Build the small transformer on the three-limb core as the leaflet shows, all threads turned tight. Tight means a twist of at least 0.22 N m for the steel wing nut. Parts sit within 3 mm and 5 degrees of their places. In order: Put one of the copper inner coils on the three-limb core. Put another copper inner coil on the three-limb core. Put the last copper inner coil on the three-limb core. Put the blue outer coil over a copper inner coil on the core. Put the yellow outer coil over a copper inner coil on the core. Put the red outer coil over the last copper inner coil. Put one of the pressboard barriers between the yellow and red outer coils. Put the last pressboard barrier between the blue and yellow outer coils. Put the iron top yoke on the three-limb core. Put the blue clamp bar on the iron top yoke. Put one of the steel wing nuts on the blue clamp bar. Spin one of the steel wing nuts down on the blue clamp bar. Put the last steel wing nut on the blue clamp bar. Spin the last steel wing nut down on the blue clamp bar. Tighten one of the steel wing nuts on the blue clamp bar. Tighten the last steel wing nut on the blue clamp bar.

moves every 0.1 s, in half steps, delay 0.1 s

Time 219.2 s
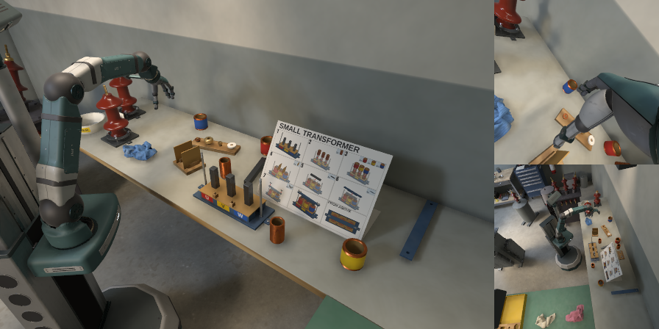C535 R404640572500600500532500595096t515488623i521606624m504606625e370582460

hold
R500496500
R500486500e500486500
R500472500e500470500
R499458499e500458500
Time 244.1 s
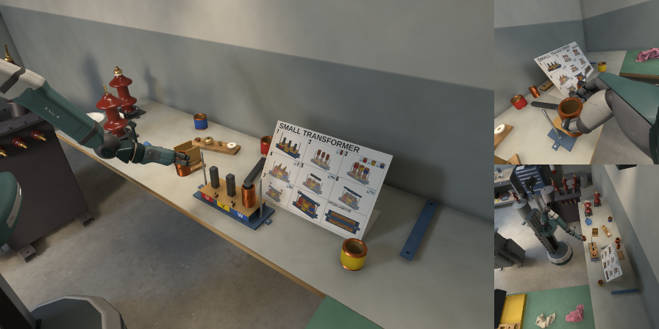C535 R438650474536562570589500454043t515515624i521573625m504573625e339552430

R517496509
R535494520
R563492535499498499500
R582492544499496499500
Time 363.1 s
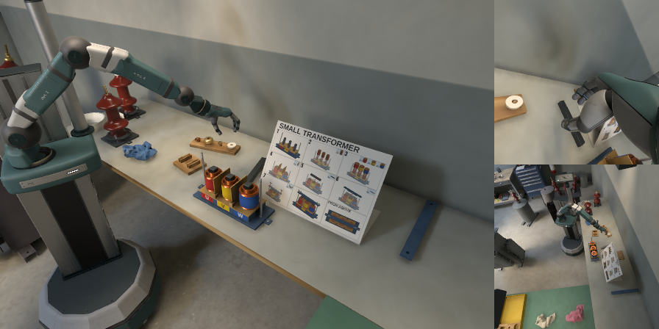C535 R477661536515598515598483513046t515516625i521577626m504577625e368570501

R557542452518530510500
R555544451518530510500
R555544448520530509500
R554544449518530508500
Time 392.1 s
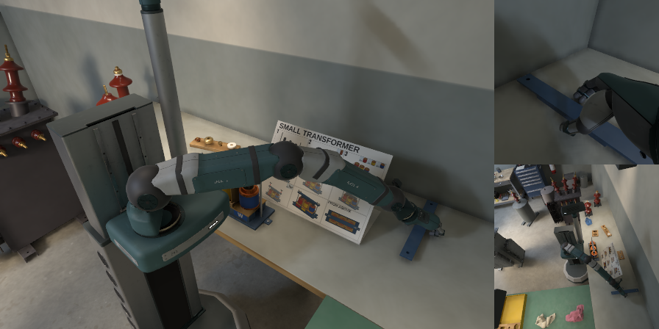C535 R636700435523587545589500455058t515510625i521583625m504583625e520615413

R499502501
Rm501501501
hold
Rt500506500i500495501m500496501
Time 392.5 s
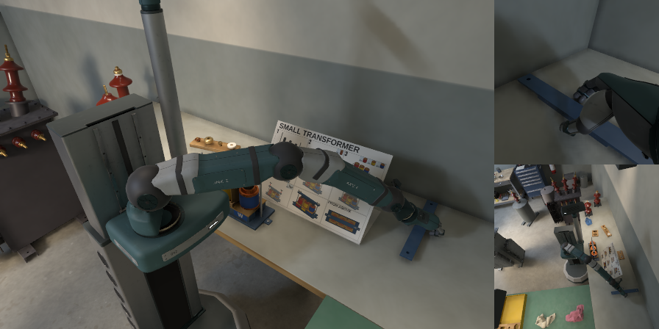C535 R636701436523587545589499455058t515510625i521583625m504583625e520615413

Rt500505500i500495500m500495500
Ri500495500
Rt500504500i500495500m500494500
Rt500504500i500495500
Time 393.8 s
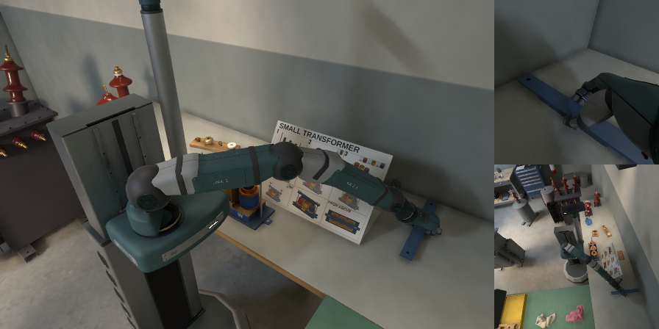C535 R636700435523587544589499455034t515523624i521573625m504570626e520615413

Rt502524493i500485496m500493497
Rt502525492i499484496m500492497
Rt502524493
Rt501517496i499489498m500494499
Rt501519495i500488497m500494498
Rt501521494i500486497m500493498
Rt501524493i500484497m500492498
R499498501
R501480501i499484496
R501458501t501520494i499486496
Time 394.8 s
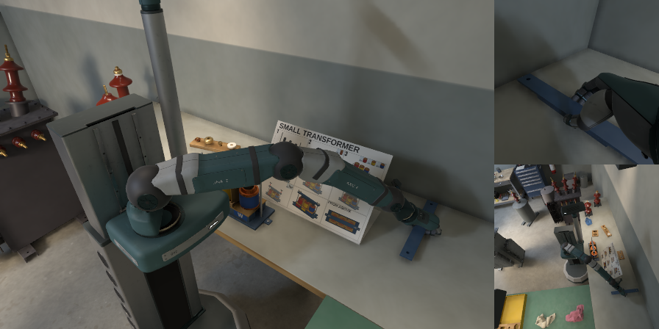C535 R636700435523587545589500455031t516525624i521572626m504570625e520615413

R501420501500500500500t501517495i500488497m501494497
R499396501t502516495i500494498m501490496
R499388501t501506499i500498500m500496499
R501386501t501505499i500496499m500496500
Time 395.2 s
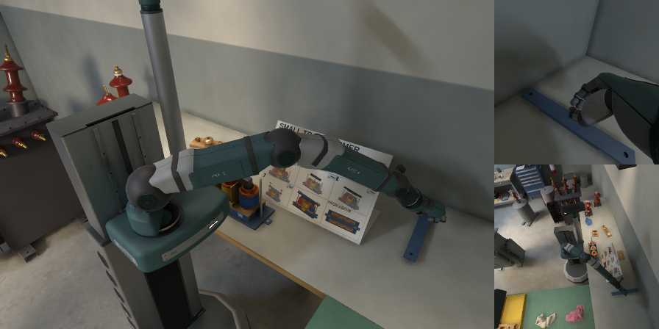C535 R636681435523587545589500455003t517543619i521559622m504562622e517602413

R499382501t498489505i501504503m500500503
R499382501t498490505i501504503m500500502
R499406501t498492505i500503503m500499502
R499454501t500500502i500498501m500496501
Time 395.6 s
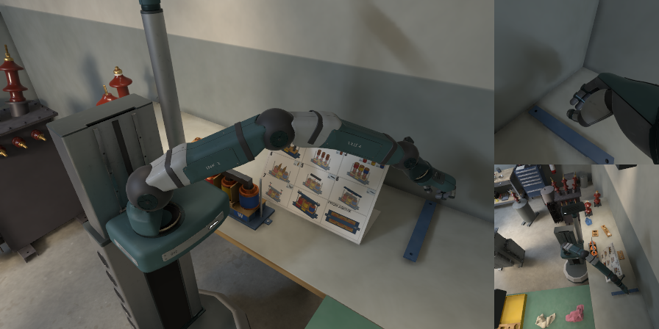C535 R636660436523587545589500455011t515536623i521562625m504561625e513592412

Rt500504500i500496500m500496500
Rt500506500i500495500m500495500
R500498500t500506500i500495500m500495500
Ri500495500m500495500
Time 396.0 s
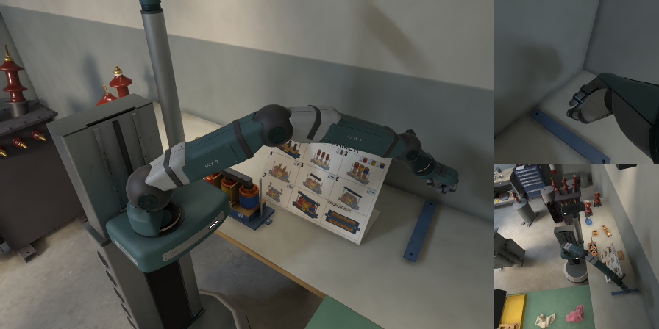C535 R636657436522587545589500455002t515540625i521557626m504556625e512590412

R499504496t500488500i500509500m500510500
R497520491t500475500i500520500m500524500
R493538484500502500500t501474500i500526500m500528500
R490562474500504500500t500479500i500520500
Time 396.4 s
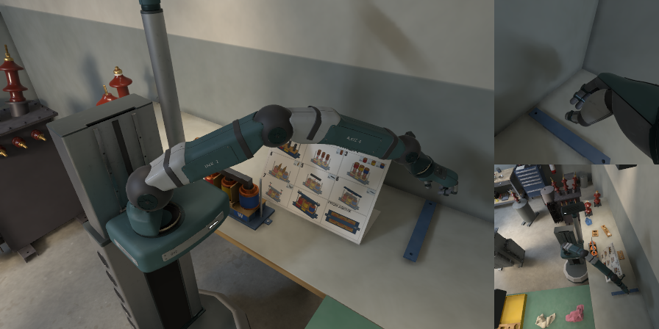C535 R636659435522587544589500455028t515526625i521568626m504569626e512590412

R486578467500506500500t500488499
R486584464
R487578468500504500500m500501500
R490560474500504500500t500499500
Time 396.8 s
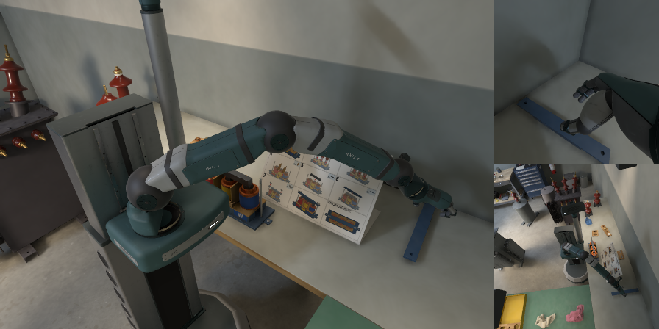C535 R633675428524587544588500452057t515511624i521583626m504583625e514593410

R492536483
R496516490
hold
hold
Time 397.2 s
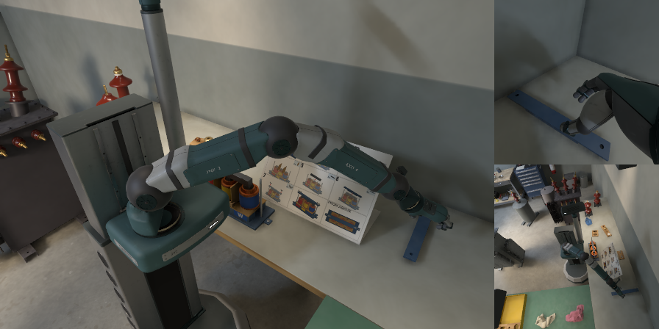C535 R632682425524587543587500451058t515510624i521584626m504583625e515595408

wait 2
R503512506
R507526513
R512548524500496500500
R517562530
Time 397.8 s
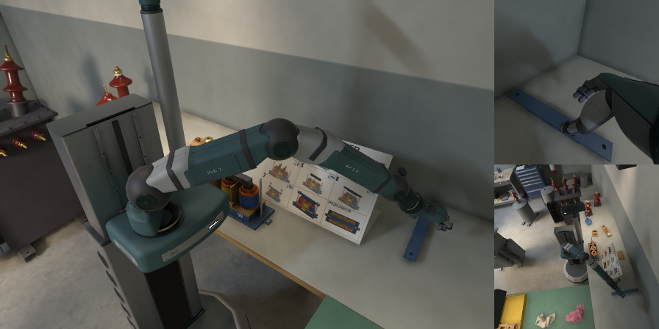C535 R633685427524587544587500451058t515510624i521584626m504583625e517600410

R517568533500496500500
R515560530500496500500
R512546524
R508530514501498499500
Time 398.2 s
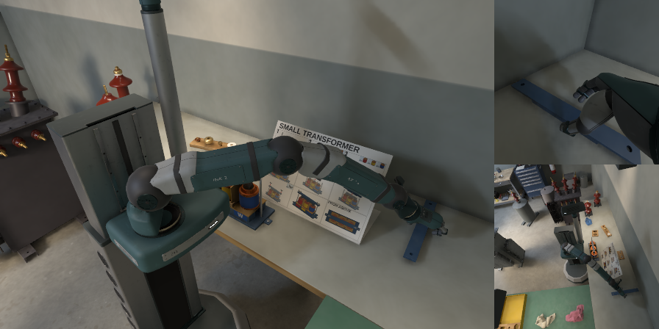C535 R636697433522587544589501454058t515510624i521584626m504583625e519612412

R504514507
hold
R500506503500500500500
R499506501m500502501
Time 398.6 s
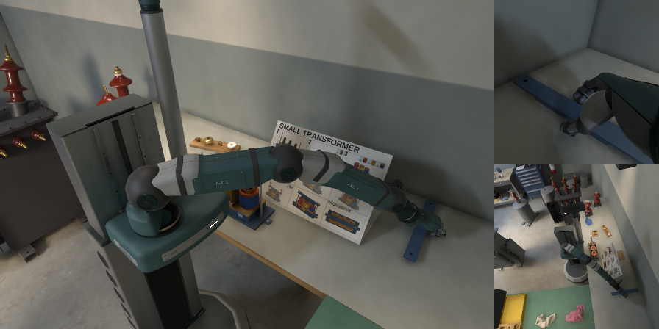C535 R637701435523587545589500455058t515510624i521584626m504582625e520617413

hold
Rt500505500i500495500m500496501
hold
Rt500505500m499495500
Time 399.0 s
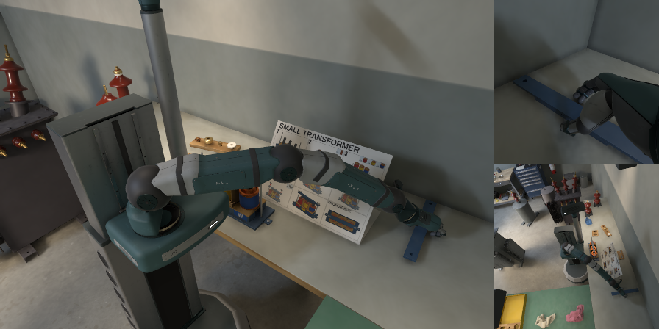C535 R637701434523586544589499455052t515513624i521580626m505581625e520617413

Rt500504500i500495500m499495500
Rt500504500i500495500m499495500
Rt500504500i500494500m500495500
Rt500504500i500494500m500495500
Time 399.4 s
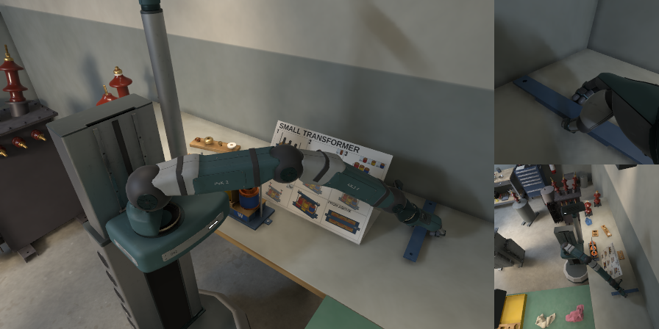C535 R637701435523586544589499455044t515518624i521575626m504578625e520617413

Rt500504500i500494500m500495500
Rt500504500i500494500m499495500
Rt500504500i500496500m499500500
Rt500505499i500495499m500499500
Rt501514497i499490497m500496499
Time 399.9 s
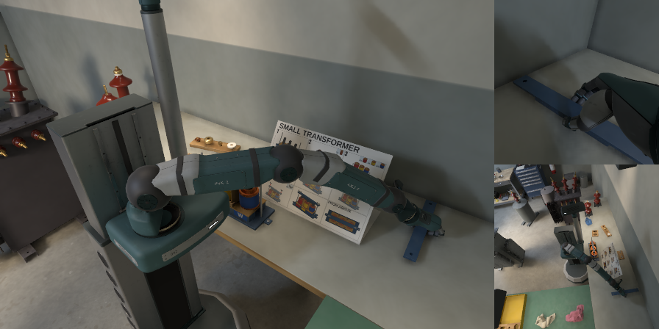C535 R637701435523586545589499455037t515521625i521570626m504575625e520617413

Rt502522494i499484495m500493498
Rt502523493i499483494m500492498
Rt501524493i500481494m500494499
Ri500480494m500497500
hold
Rt501524493
hold
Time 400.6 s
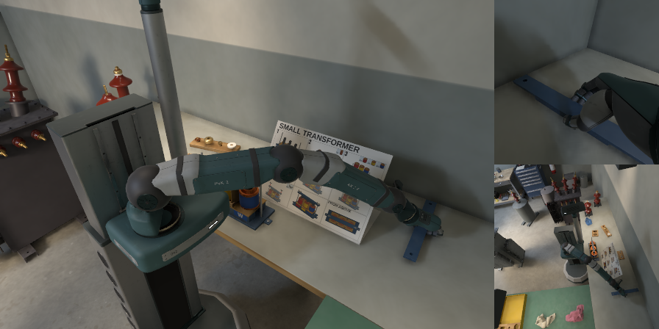C535 R637701435523586545589500454031t516523624i522570625m505569624e520617413

hold
R499498501
R499494501
R499488501
R499484501
R500480503
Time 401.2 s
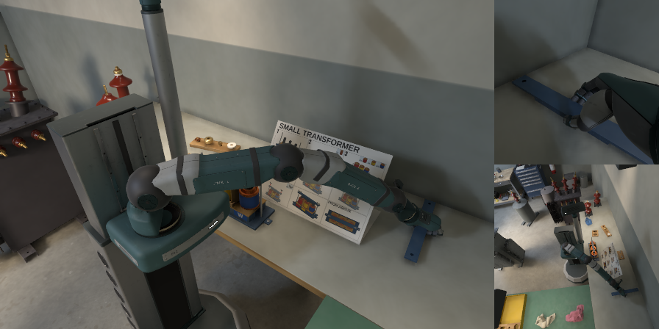C535 R637701435522587545589500454031t515523624i522569625m505569624e520616413

R500476503
Rt507523493
R499486499
hold
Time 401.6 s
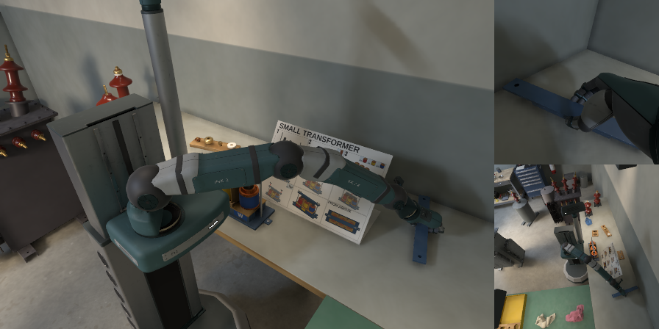C535 R637698435523587545589500455031t511524624i522569625m505570625e520614413

Rt508523493m500495498
hold
hold
R496478493
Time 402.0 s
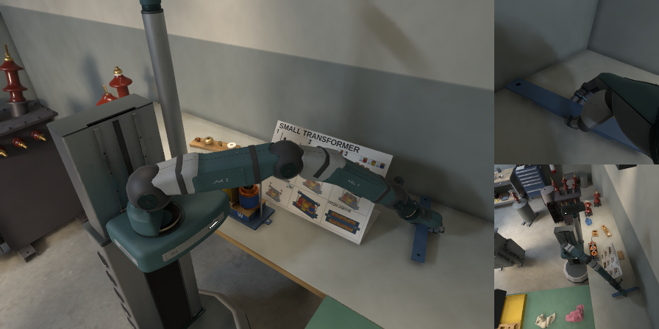C535 R637698435523587545589500455031t513524624i522569625m505570624e519614413

R489462483500502500500
R473454468500504500500t507524493i498480494m500496499
R453462459500506500500
R438472454500506500500
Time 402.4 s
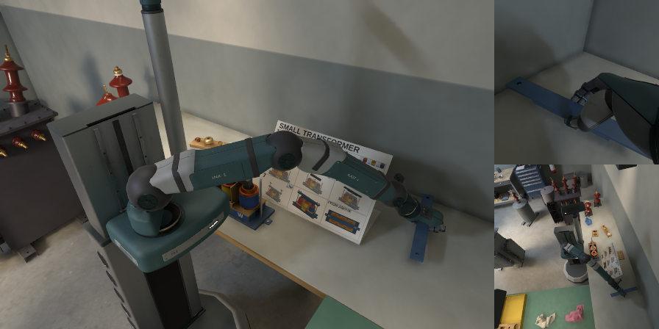C535 R633692430523587544588500453031t514524624i521569626m504570625e518606411

R428478450500506500500
R425484447500506500500
R428484450500506500500
R439486458500506503500
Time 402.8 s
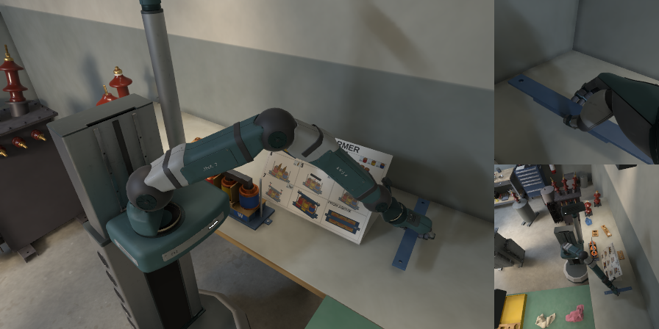C535 R619689420526586543586499449031t515524624i521569626m504569624e513589407

R454488469500504503500
R475492485
R492494494
R499496499500500500500
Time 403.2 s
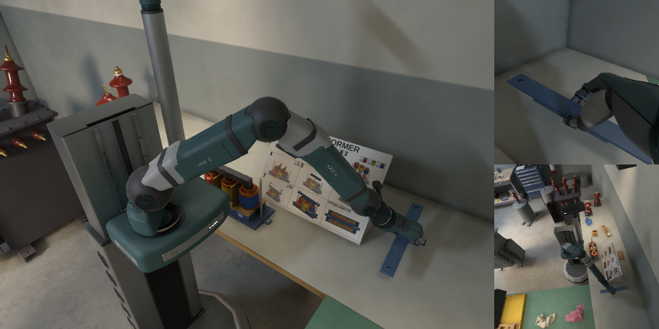C535 R611687415527587542584500446031t515524624i521569626m504569624e509582404

hold
hold
hold
R500498500496496501500
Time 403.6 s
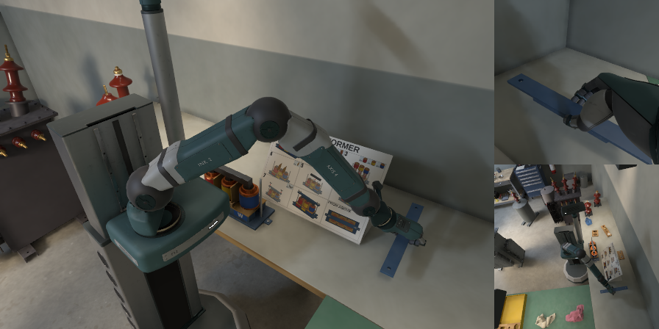C535 R612688415527587542584500446031t515524624i521569626m504569624e509582404

R500502500493492504500
R501504501490490504500
R500506503489488505500
R500508503489486505500
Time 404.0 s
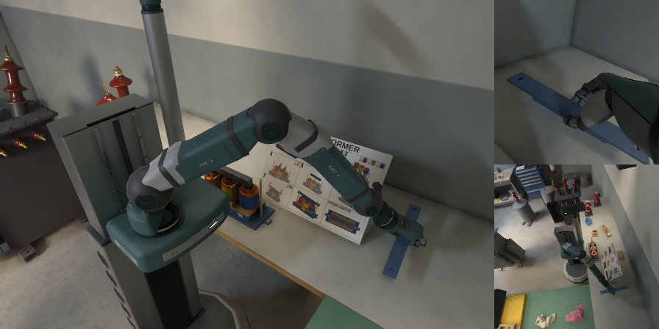C535 R612689415522590538587499451031t516524624i521569626m504569624e509583404

R500506503489486505500
R500506500489486505500
R500506500489486505500
R501508501489486505500
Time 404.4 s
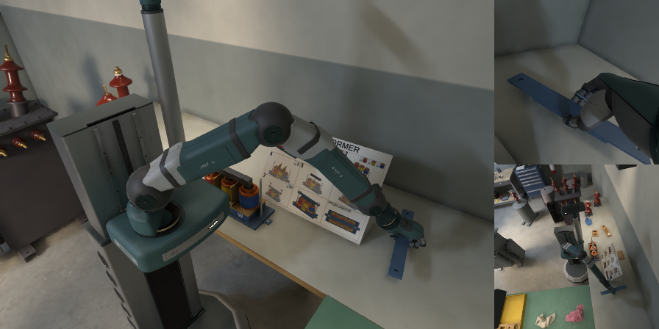C535 R612692415514594531592499461031t516524624i521569626m504569624e511585405

R500508503489486505500
R500506503490488504500
R499506501491490503500t503524493m500497499
R500506500
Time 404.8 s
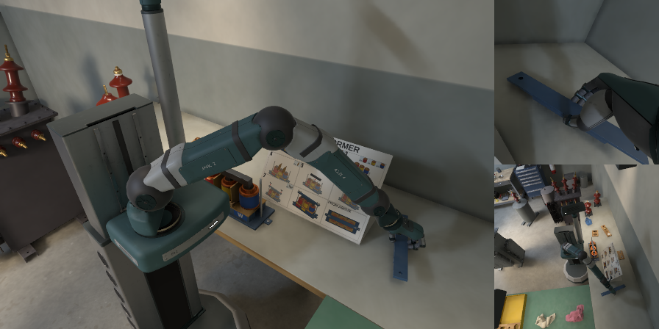C535 R612695415508596525595500470031t516524624i521569626m504569624e512588405

R499506499
R499506499
R499506501
R499506501
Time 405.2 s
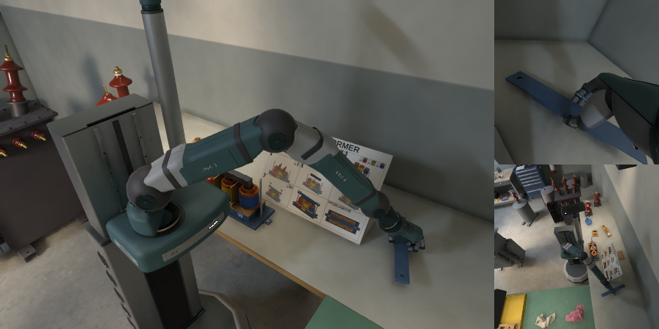C535 R612698415508597525595500470031t515524624i521569626m504569624e513590405

R500504500500500500500
R499504499
R499508499t503518496i500485496m500498500
Rt501506499i500495499m500499500
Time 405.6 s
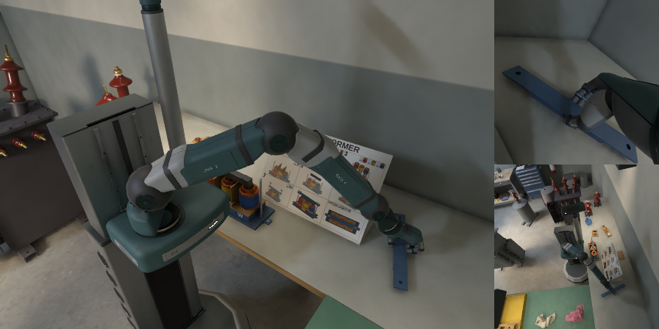C535 R612700415508597525595500470031t516524624i521569626m504569624e513591405

Rt500499500i500501500m500501500
Rt500497500i499503500m500503500
Rt500496500i500505500m500506500
Rt500490500i500512499m500511500
R499502501t500492500i500509499m500508500
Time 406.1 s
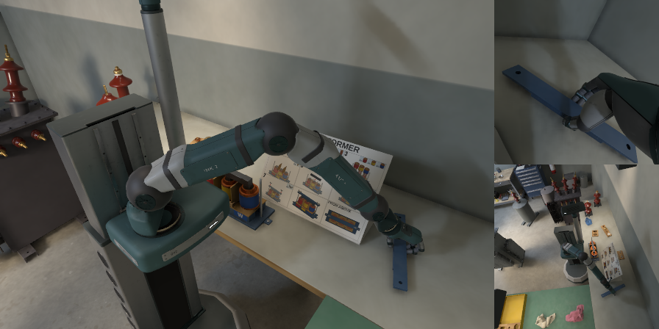C535 R612700415508597525595500470037t516520624i520572626m504572625e514591405

Rt500495500
Ri500501500
hold
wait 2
R500504500
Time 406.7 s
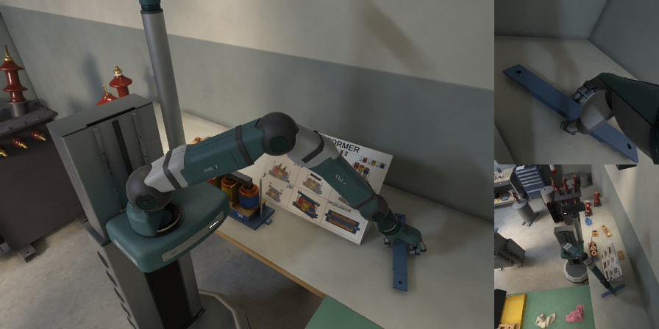C535 R612700415508597525595500470053t515513624i521581625m504580625e514591405

R500508500t500505500i500495500m500496500
hold
R499502501t500505500i500495500m500496500
R499502501t500504500i500495500m500496500
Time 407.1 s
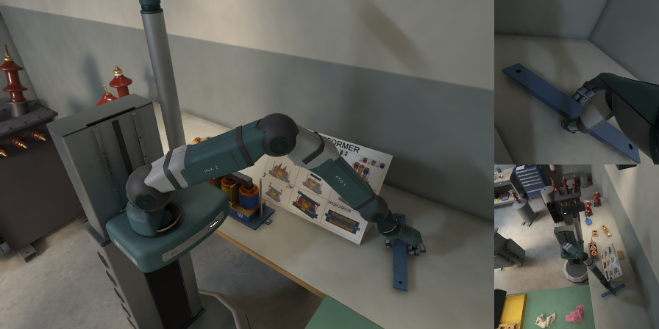C535 R612701415508597525595500470045t515517624i521576625m504577625e514592405

Rt500504500i501495500m500496500
Rt500504500i501496500m500496501
Rt500504500i500496500m500496501
Rt499504500i500496500m500496500
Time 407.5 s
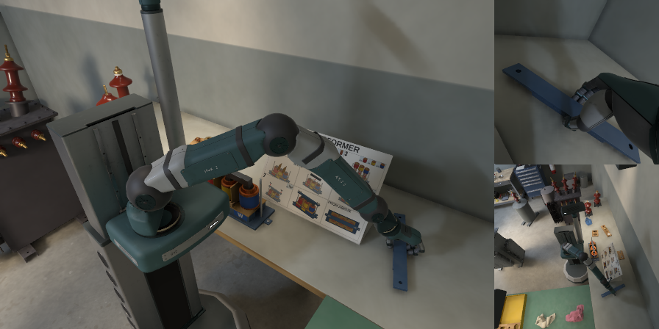C535 R612701415508597525596500470037t516521624i521572625m504574625e514592405

Rt499501500i499500500m500495500
Rt500499500i500501500m500495500
Rm500495500
Rt500501500i500499500m499500500
Rt500511498i500494499m500498499
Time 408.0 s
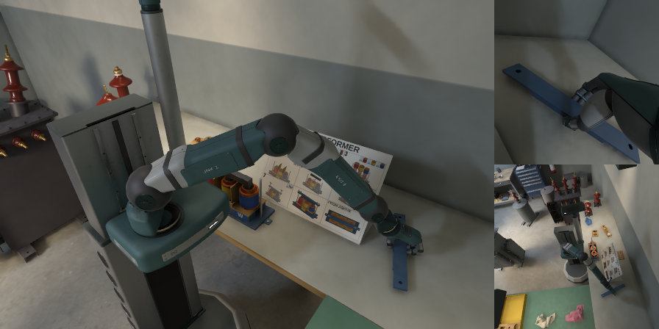C535 R612701415508597525596500470035t515521625i521572625m504570625e514592405

Rt501520495i500488497m500495498
Rt502525492i499484495m500492497
Rt502524493i499484496
Rm500491498
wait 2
R500498500
R499492501
R499488501t501521494i500486496m500493498
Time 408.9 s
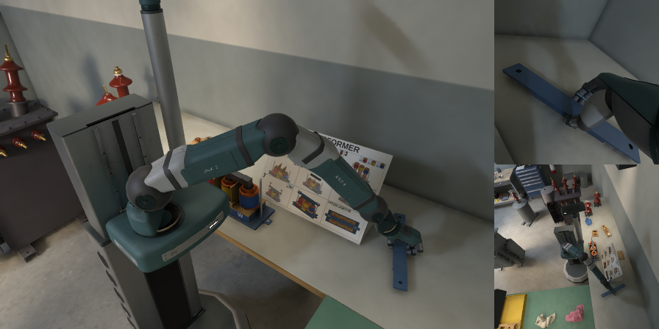C535 R612701415508597525596500470031t515524624i521570625m504569625e514592405

R500482500t501518495i500488497m500494498
R503470500t502520495i500487497m500493498
R503462500t503523493i500485496m500492497
R500456500t503524493m500491497
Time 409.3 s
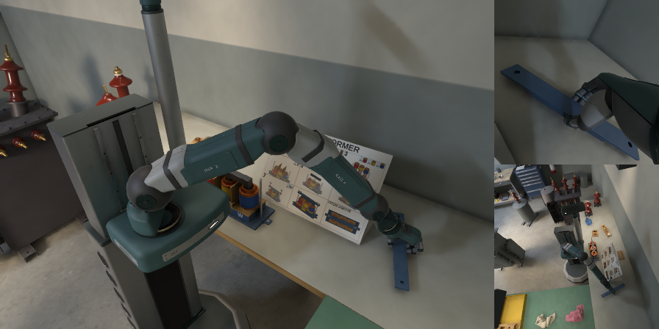C535 R612699415507597525596500470031t514524624i521570625m504570625e513590405

R497462500
R499474499
hold
R500494500
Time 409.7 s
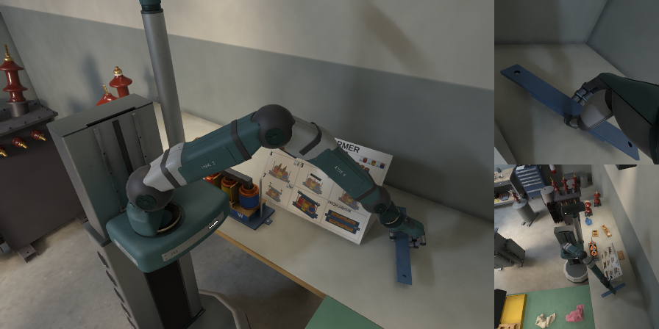C535 R612693415508597525595500470031t514524624i521570625m504570625e511586405

hold
hold
hold
R499476499
R499452499
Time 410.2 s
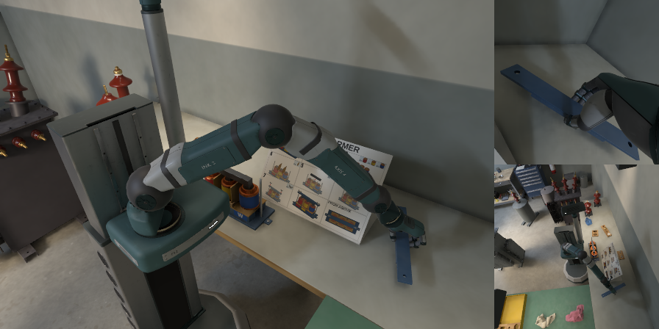C535 R612693415508597525596500470031t514524624i521570625m504570625e511586405

R499418499
R497398500
R500384500t504524493m501491497
R499384501
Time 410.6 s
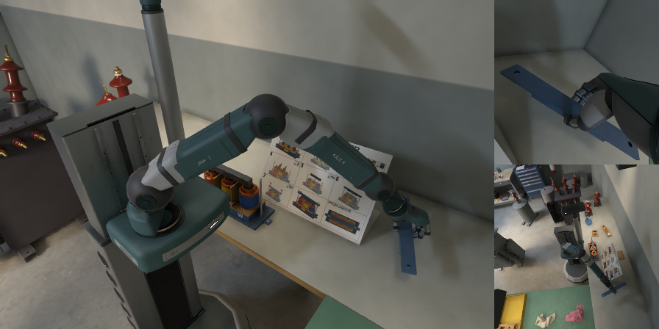C535 R612677415508597525595500470031t514524624i521570625m504570625e505576405

R500382500
R500382500
R497382500
R493384501
